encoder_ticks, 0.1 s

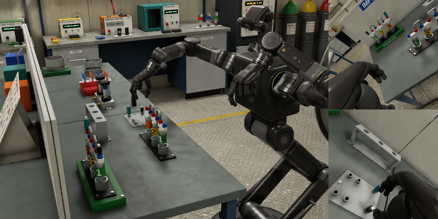R joints 125 76 -115 115 72 -60 46, 488 -355 110, 6 2 -100, 100 -2 6, 37, tips 15 21 124, 24 72 125, 6 72 125, -10 41 66, -21 39 59. L joints 134 77 -79 136 100 -99 60, 307 273 257, 0 0 -100, -100 0 0, 56, tips 15 -11 125, 24 -82 125, 7 -82 125, -10 -40 66, -21 -39 60. Torso joints 252. Base. Camera 1013 1321 706, -34 -87 -36, -93 37 -3
3465,2913,739,3352,2862,1367,2567,37,15,21,124,24,72,125,6,72,125,-10,41,66,-21,39,59,3574,2921,1149,3596,3190,920,2732,56,15,-11,125,24,-82,125,7,-82,125,-10,-40,66,-21,-39,60,252,0,0,2048

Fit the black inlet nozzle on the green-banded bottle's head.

3426,2909,726,3332,2857,1388,2546,37,15,20,124,24,73,125,6,73,125,-10,41,65,-21,40,59,3574,2921,1149,3596,3190,920,2732,56,15,-11,125,24,-83,125,7,-82,125,-10,-40,65,-21,-39,60,252,0,0,2048
